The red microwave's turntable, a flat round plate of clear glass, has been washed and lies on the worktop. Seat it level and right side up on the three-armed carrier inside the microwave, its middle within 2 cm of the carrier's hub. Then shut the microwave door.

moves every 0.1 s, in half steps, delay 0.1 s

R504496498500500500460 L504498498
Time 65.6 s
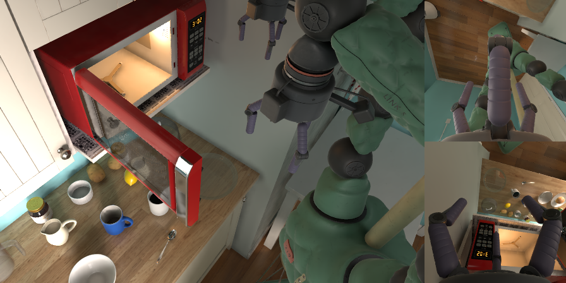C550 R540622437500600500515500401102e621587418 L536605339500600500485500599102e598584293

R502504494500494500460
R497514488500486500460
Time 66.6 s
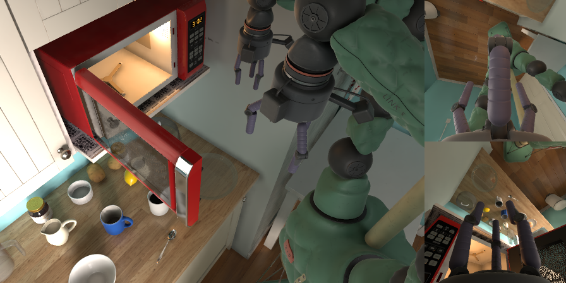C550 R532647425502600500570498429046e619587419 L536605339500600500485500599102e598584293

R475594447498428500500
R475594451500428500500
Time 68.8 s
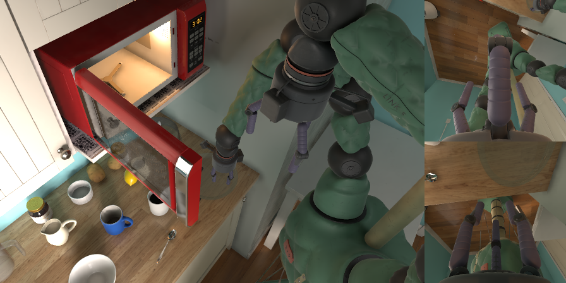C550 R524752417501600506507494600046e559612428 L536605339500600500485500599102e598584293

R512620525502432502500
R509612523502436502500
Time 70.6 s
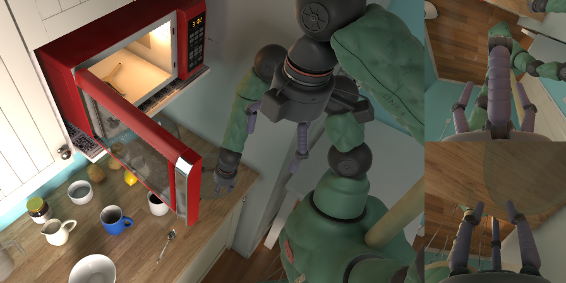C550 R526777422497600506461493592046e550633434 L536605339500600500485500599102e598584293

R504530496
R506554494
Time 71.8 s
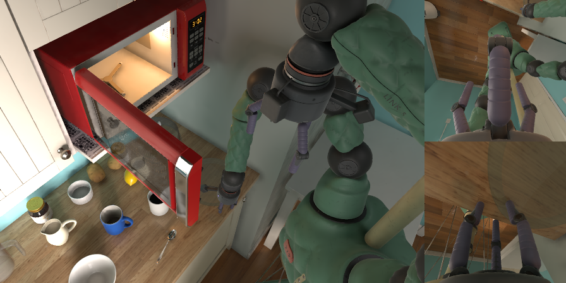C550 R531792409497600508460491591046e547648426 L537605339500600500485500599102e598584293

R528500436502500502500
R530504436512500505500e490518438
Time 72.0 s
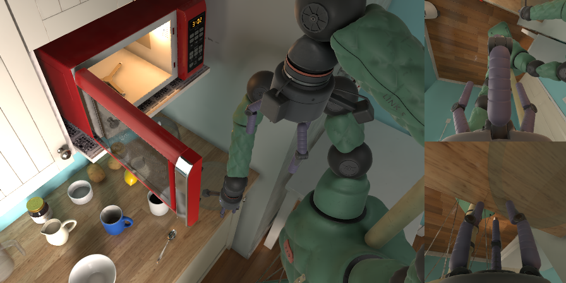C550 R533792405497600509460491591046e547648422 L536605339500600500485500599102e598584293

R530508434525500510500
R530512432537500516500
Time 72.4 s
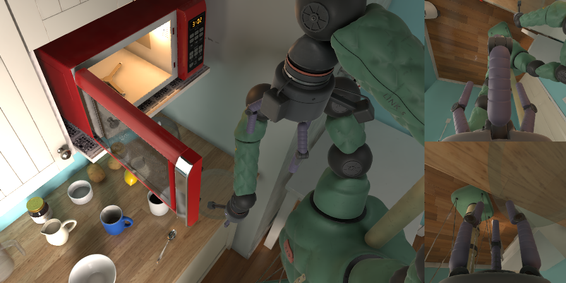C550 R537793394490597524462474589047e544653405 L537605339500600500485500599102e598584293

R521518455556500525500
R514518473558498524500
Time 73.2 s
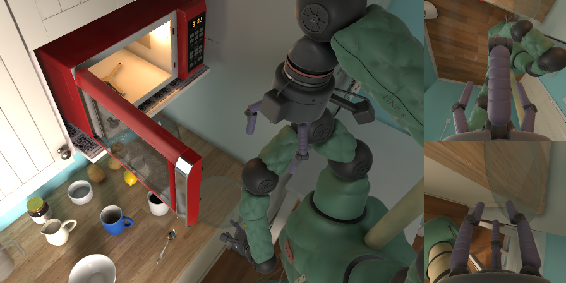C550 R539797391467554577478416550046e544685370 L537605339500600500485500599102e598584293

R496494530543500519500
R497496520527500512500
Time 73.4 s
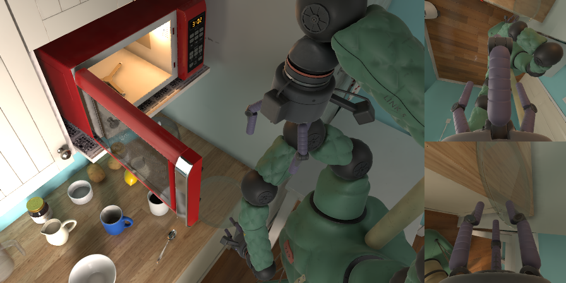C550 R538797393464540584484408537046e545693369 L536605339500600500485500599102e598584293

hold
hold
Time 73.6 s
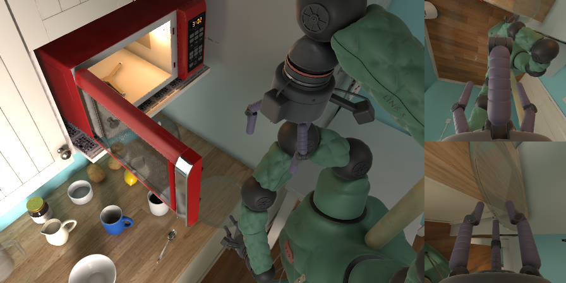C550 R538797395463532587487405529046e546696369 L536605339500600500485500599102e598584293

hold
hold
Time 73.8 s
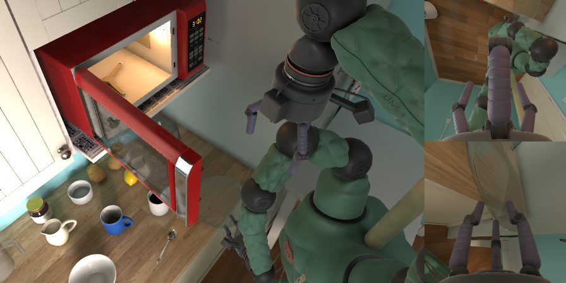C550 R538797395463531587488405528046e546697369 L537605339500600500485500599102e598584293

R502498500500500500460
R502498500500500500460
R502498500500500500460
hold
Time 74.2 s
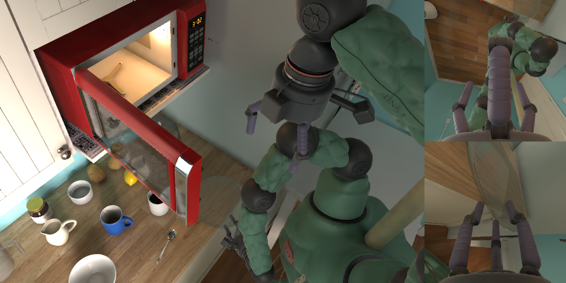C550 R538797395463531587488405528046e546697369 L536605339500600500485500599102e598584293

hold
R502496500500500500466
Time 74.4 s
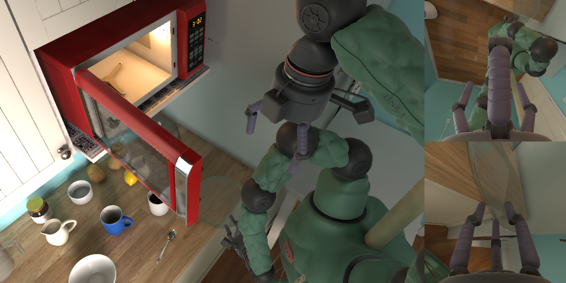C550 R538797395463531587488405528026e546697369 L536605339500600500485500599102e598584293

R502498500
hold
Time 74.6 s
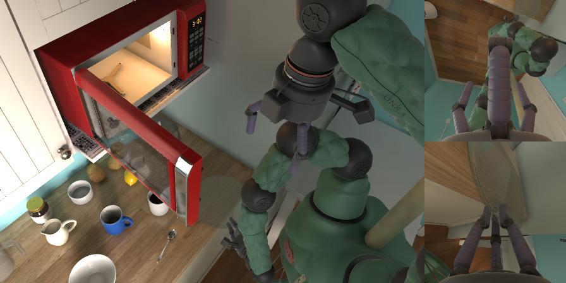C550 R538797395463532587488405529016e545696370 L537605339500600500485500599102e598584293

R500490498
R500478496
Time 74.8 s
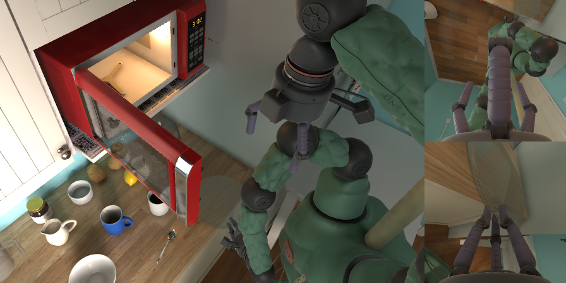C550 R538797396463532587488405530016e545696370 L537605339500600500485500599102e598584293

R498454494
R496426492
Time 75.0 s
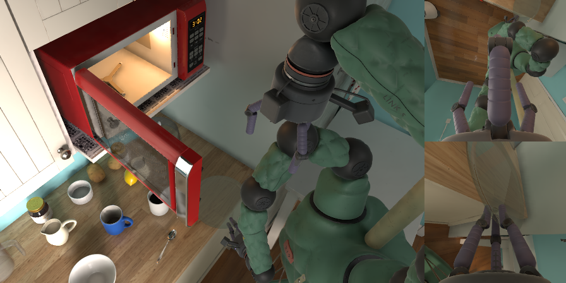C550 R538796395463533587486406531016e545693369 L536605339500600500485500599102e598584293

R495396490506498504500
R494374492e509386487
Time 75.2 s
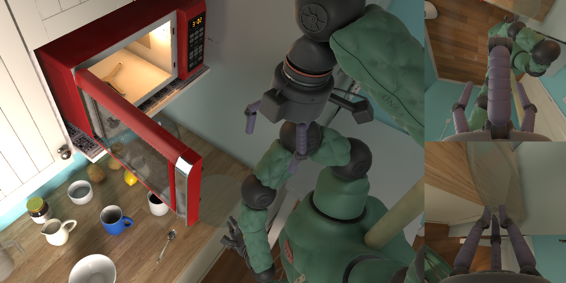C550 R537790395463534587486406531016e545685368 L536605339500600500485500599102e598584293

R496358494
R496354498506498504500
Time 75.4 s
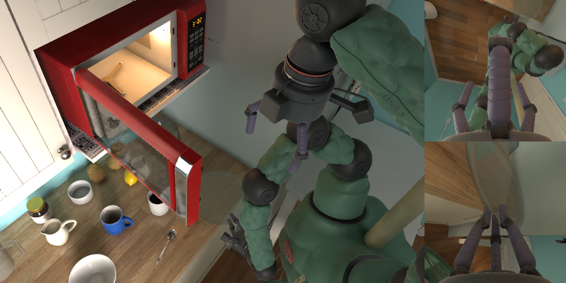C550 R536780394462533586486406531016e546674367 L536605339500600500485500599102e598585293

R498352498506496504500
R496352498
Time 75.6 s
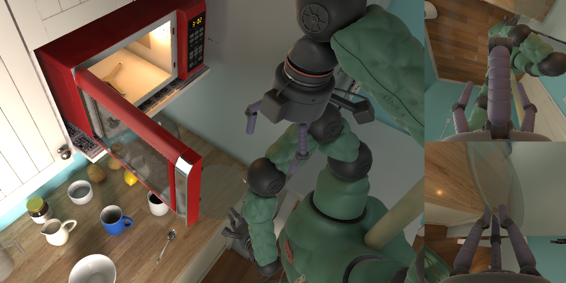C550 R536768394461533586486406530016e548662367 L537605339500600500485500599102e598585293

R494350498506494504500
R490350499506492504500
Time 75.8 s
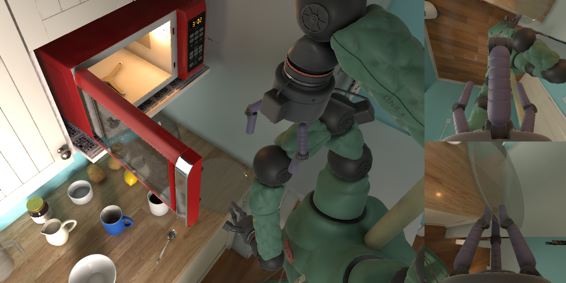C550 R536756393460533585486406530016e551650368 L536605339500600500485500599102e598585293

R486352499506486502500
R482352499506484502500
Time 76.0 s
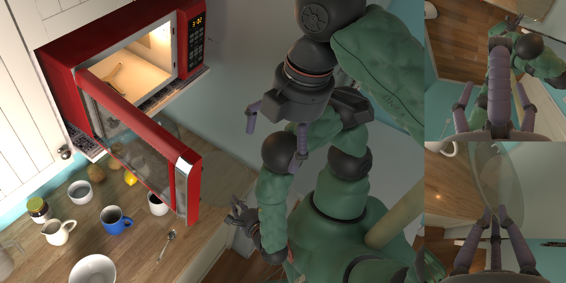C550 R535744393457533584485406530016e555638370 L536605339500600500485500599102e598585293

R480354499506480504500e567382550
R476354498504478504500
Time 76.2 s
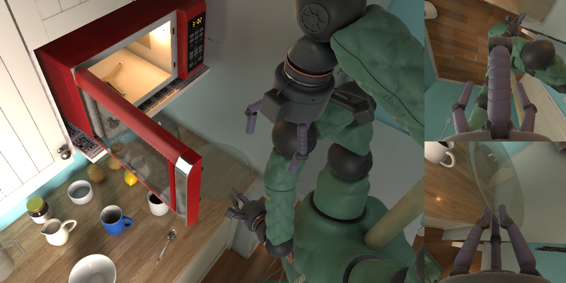C550 R533732393453533582483406529016e560627375 L536605339500600500485500599102e598585293

R474354498504476504500
R470354498504474504500
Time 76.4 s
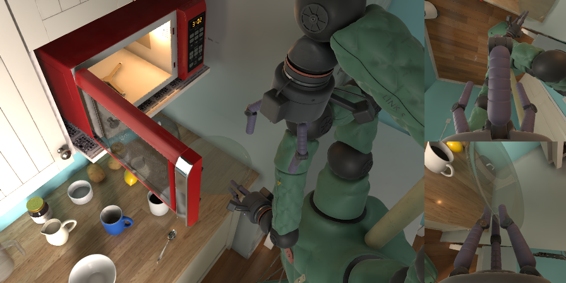C550 R531721393447533578481406528016e567617381 L536605339500600500485500599102e598584293

R468354498504472504500
R464356498504470506500
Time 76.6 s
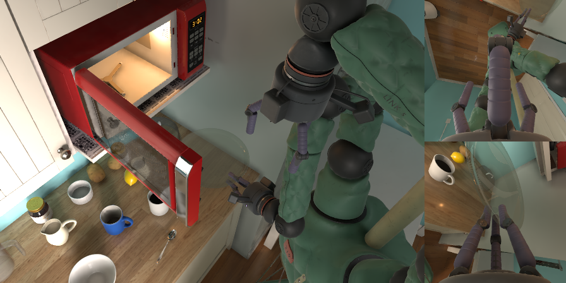C550 R528709393441534573479406526016e575608388 L537605339500600500485500599102e598584293

R462356500504468506500
R458358505504466506500
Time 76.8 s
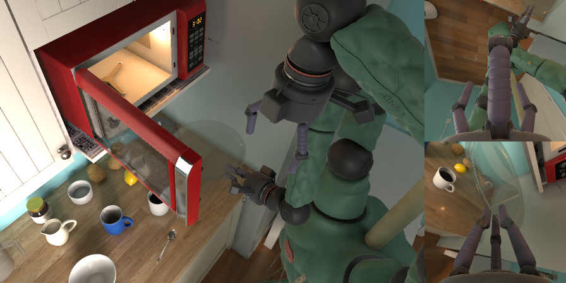C550 R525698393434534567476406524016e584602398 L536605339500600500485500599102e598584293

R452360509504466506500e609466609
R445364515504468506500e611478605
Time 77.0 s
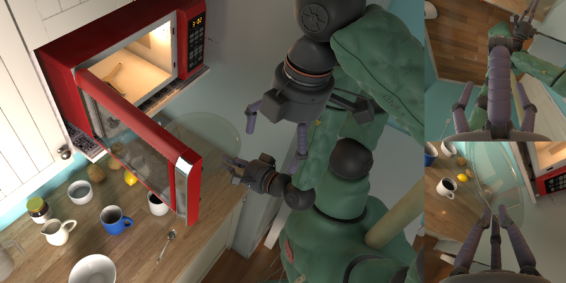C550 R521686393428534560474406522016e594597408 L536605339500600500485500599102e598584293

R435374526504468506500 L504496498
R422386539504470506500
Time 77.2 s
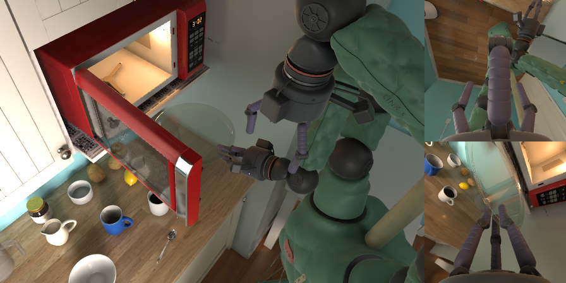C550 R516676395422534553472406519016e604596417 L537605339500600500485500599102e598584293

R413402552504472506500
R404418562504476506500
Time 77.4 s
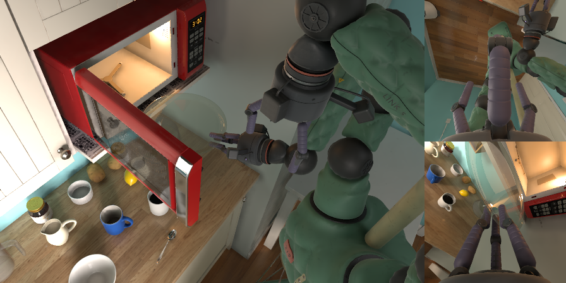C550 R509667398417534545470406516016e611596422 L537605339500600500485500599102e598585293

R404440566504484506500
R408462566502492506500
